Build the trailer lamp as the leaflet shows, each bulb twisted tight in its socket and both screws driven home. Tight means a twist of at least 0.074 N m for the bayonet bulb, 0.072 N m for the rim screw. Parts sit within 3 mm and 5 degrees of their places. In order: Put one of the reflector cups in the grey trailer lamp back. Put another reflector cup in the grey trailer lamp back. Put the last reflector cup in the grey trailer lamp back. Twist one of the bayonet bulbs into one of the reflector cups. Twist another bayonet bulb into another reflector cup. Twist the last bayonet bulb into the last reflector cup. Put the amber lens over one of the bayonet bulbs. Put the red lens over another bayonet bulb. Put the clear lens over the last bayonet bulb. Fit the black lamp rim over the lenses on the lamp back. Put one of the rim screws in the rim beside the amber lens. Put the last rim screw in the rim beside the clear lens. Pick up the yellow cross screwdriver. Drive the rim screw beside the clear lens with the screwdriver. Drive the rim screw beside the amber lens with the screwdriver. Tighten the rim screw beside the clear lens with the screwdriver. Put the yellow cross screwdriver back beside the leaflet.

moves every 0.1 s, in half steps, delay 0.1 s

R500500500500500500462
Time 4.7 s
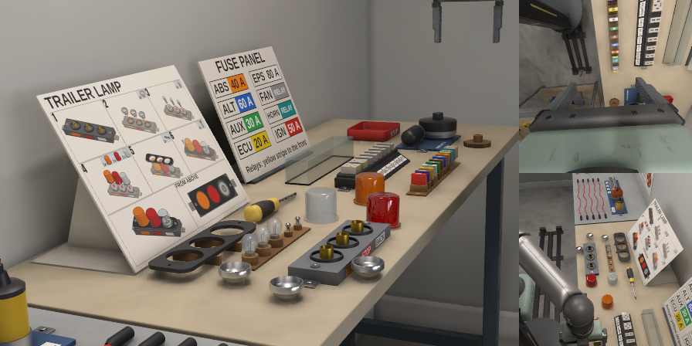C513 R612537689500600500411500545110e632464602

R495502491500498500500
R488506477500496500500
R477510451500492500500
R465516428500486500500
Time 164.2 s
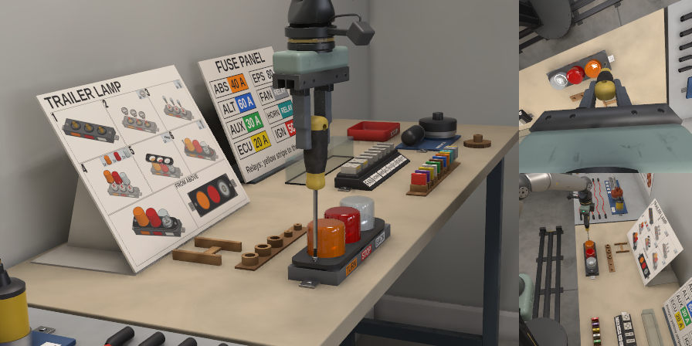C513 R520557533500600500425500434031e602465553

R500502500500602500500
R500504500500604500500
R500504500500604500500
R500504500500604500500
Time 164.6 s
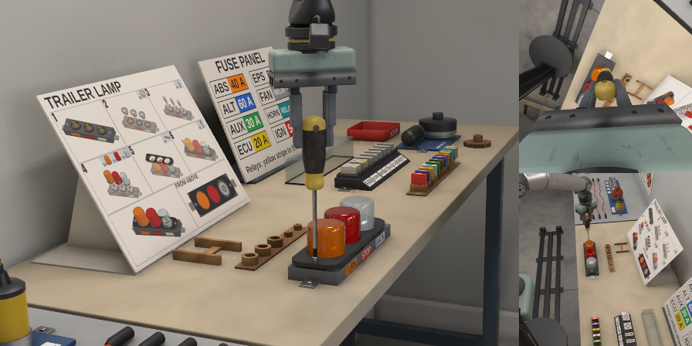C513 R520557533500600500400500497031e602465550

R498504500500604498500
R498504500500606498500
R500504500500606500500
R502504500500604500500
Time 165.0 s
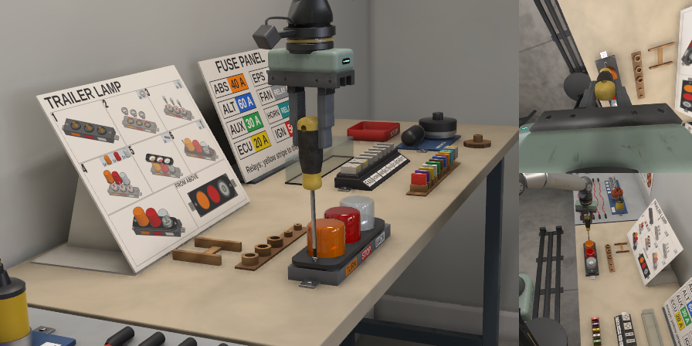C513 R520557533500600500435500576031e603465544

R500504500500604500500
R500504500500606498500
R500504500500606500500
R500504500500604500500
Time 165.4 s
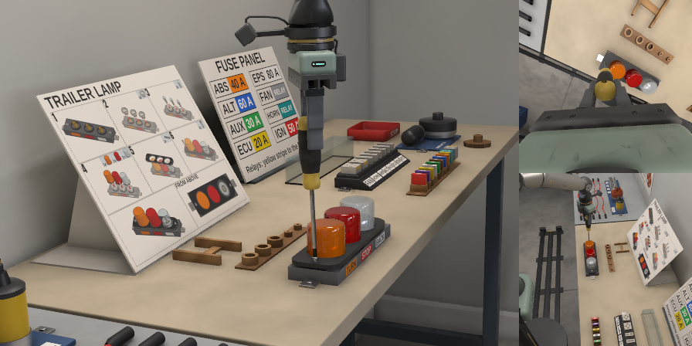C513 R520557533500600500510500600031e604465539

R500504500500604500500e500504486
R500504500500604498500
R500504500498606500500
R502504500500606500500
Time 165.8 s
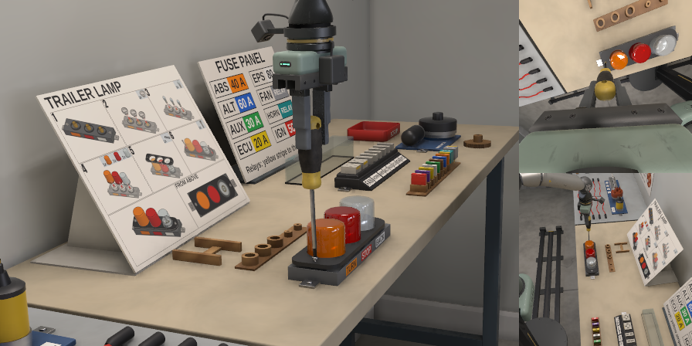C513 R520557533500600500578500562031e604466536

R500504498500604500500
R500504500500604500500
R500504500500604500500
R500504500500604500500
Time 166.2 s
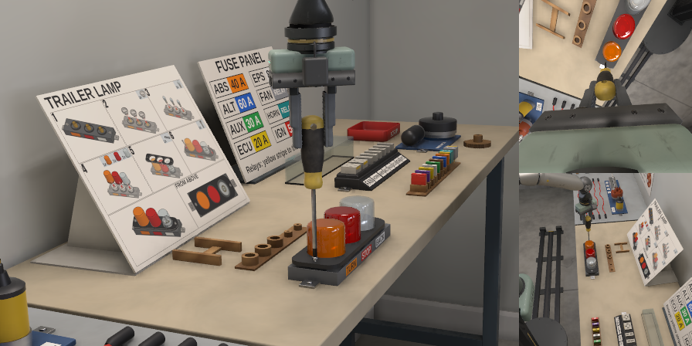C513 R520558533500600500600500498031e605467531

R500502500500606500500
R500502500500598500500
R500498500500560500500
R500494500500514500500
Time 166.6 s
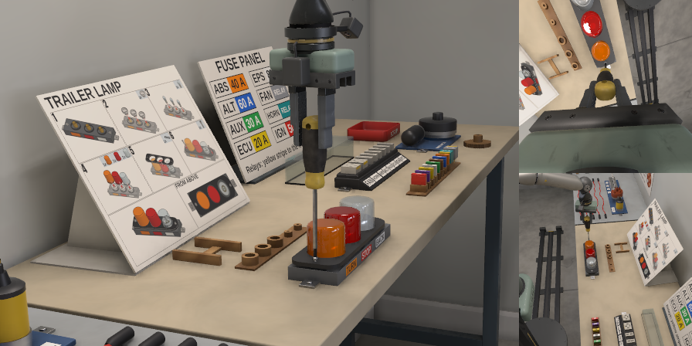C513 R520558533500600500573500432031e605469526

R500494500500460500500
R500498500500416500500
R500500500500400500500
R500498500500398500500
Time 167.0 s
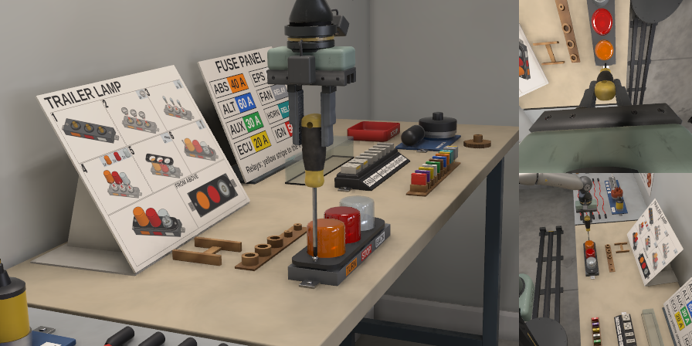C513 R520557533500600500597500475031e605468529

R500498500500396500500
R500500500500398500500
R500500500500398500500
R498500500500396500500
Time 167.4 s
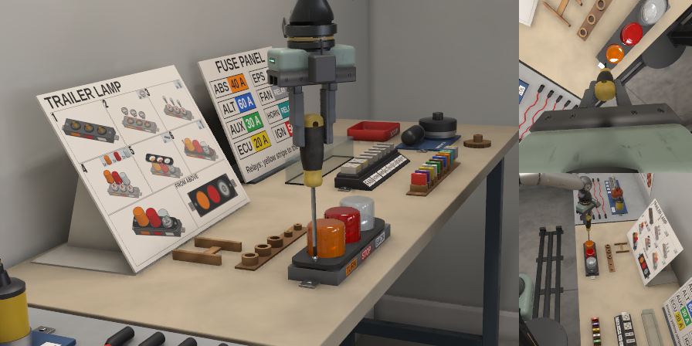C513 R520557533500600500586500551031e605466535

R498500500500396500500
R500500500500398498500
R500498500500398498500
R500498500500396500500
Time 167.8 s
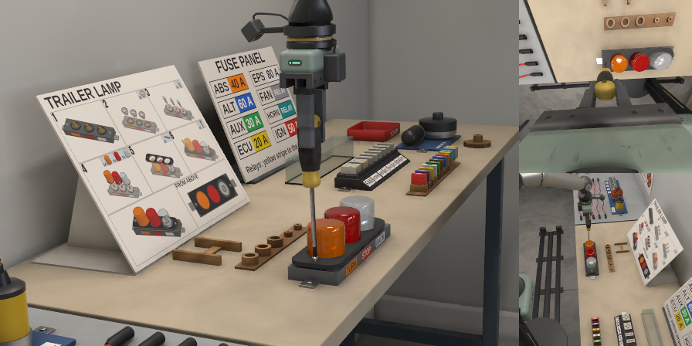C513 R520557533500600500523500597031e604466539

R500500500500396500500
R500500500500396500500
R500500500500396500500
R502500500500398500500
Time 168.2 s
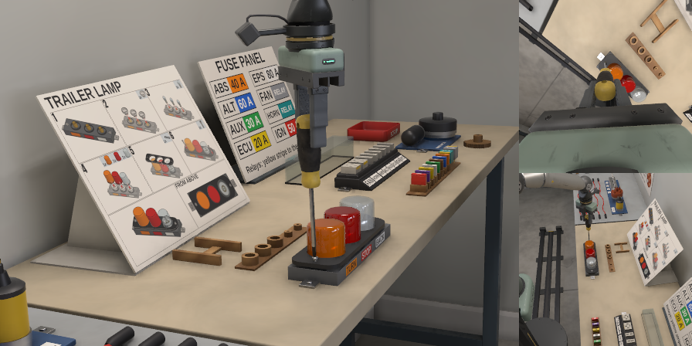C513 R520557533500600500454500589031e603465543

R500500498500398500500
R500500500500398500500
R500500500500396500500
R500500500500396500500
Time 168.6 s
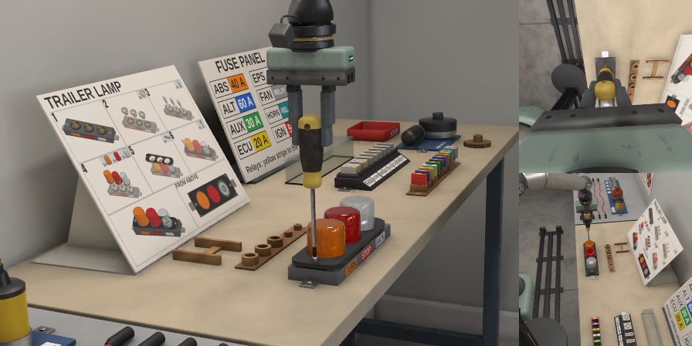C513 R520557533500600500402500520031e603465548

R500500500500396500500
R502498500500398500500
R502498500500398500500
R500500500498404500500
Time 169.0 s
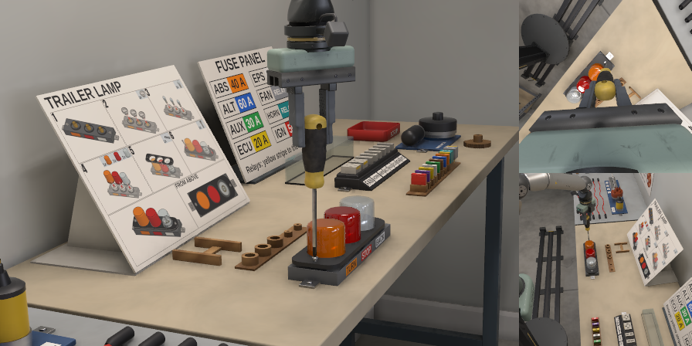C513 R520557533500600500417500444031e602465552

R500504500498440500500
R500506500500480500500
hold
R500502500
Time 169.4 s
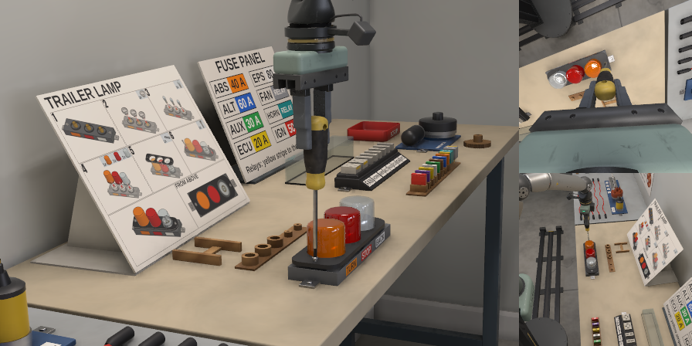C513 R520558533500600500435500424031e601465554

R500502500
hold
R500502500500508500500
R500502500500544500500
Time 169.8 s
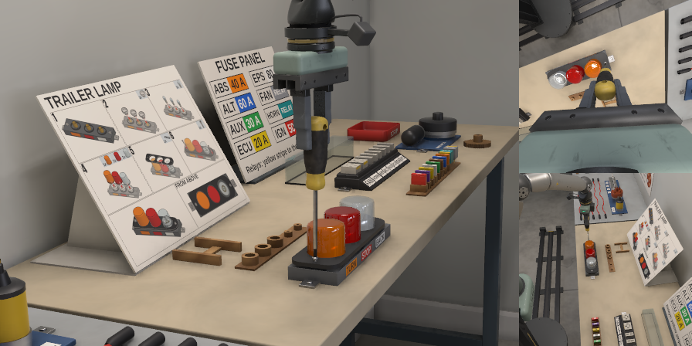C513 R520558533500600500435500424031e601465554

R500502500500584500500
R500502500500602500500
R500504500500604500500
R500504500500604500500
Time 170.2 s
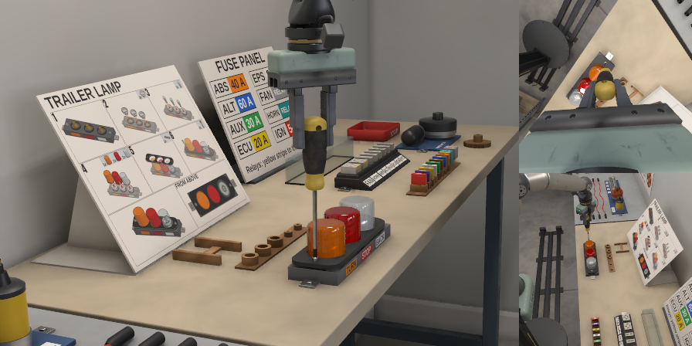C513 R520558533500600500403500477031e602465551

R500504500500604498500
R500504500500606498500
R500504500500606500500
R500504500500604500500
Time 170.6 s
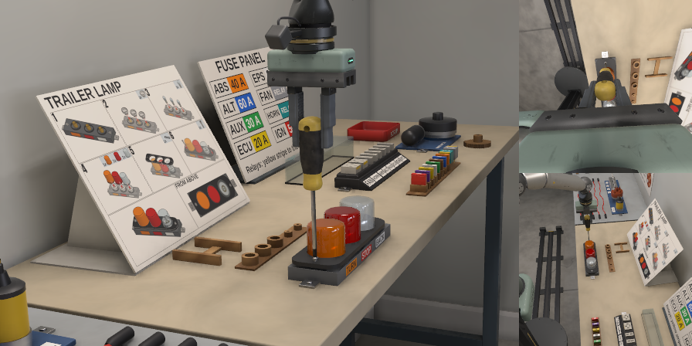C513 R520558533499600500421500562031e603465545

R500504500500604498500
R500504500500606498500
R500504500500606500500
R500504500500604500500
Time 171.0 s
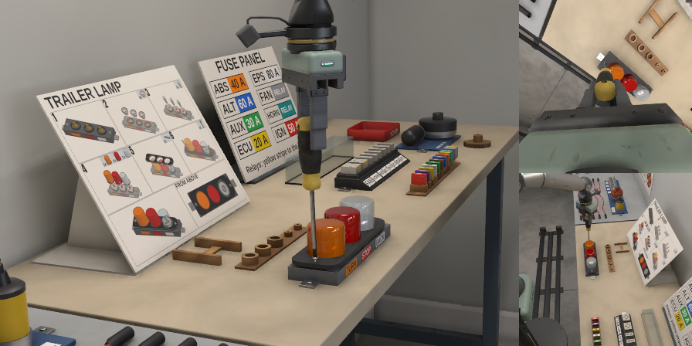C513 R520558533500600500480500598031e604465542

R500504500500604498500
R500504500500606498500
R502504500500606500500
R502504498500604500500
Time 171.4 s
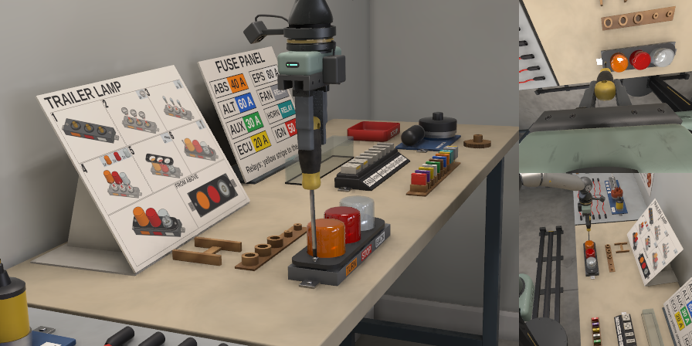C513 R520558533500600500564500576031e604466536

R500504498500604498500
R500504498500606498500
R502504500500604500500
R502504500500604500500
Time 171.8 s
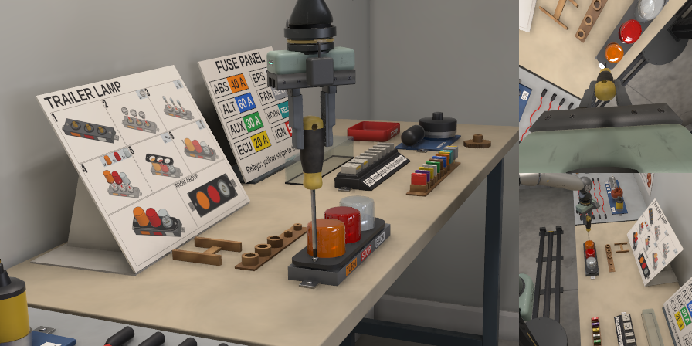C513 R520558533500600500598500517031e605467532

R500504500500606500500
R500502498500606498500
R500502500500598500500e500508480
R502498500500560500500
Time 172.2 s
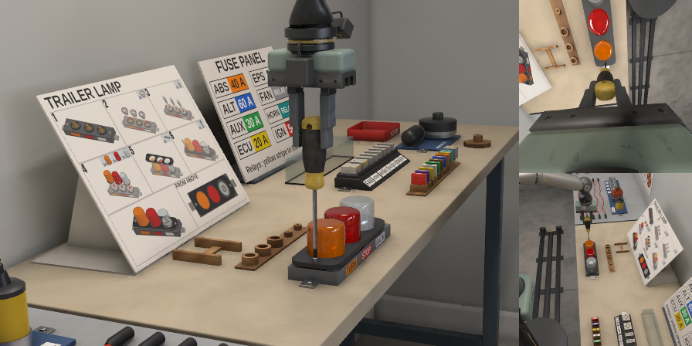C513 R520558533500600500581500442031e605469526

R500494500500512500500
R500494500500458498500
R500498500500416500500
R500500500500400500500
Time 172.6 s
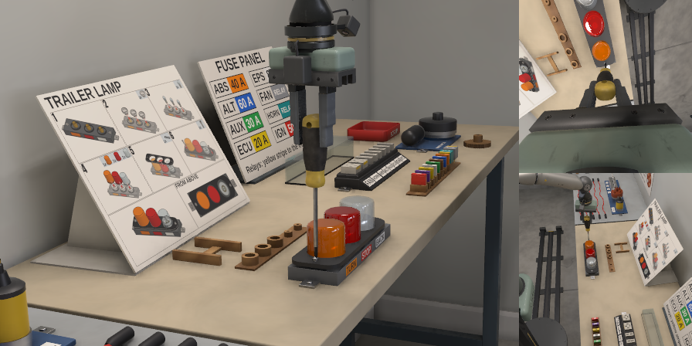C513 R520557533500600500590500456031e605468527

R500498500500398500500
R498498500500398500500
R500500502500396500500
R500500500500396500500
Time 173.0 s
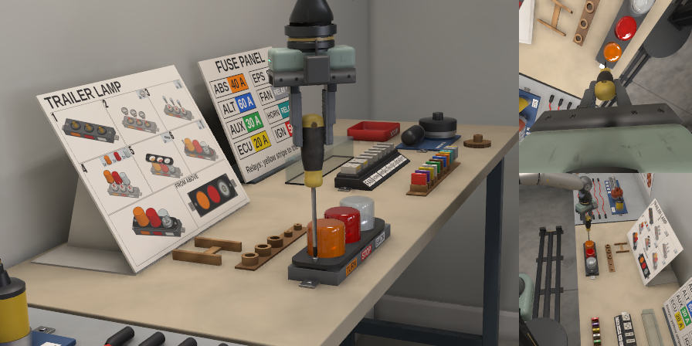C513 R520557533500600500594500533031e605467533

R498500500498398500500
R498500500500398500500
R500500500500396500500
R502498498500396500500
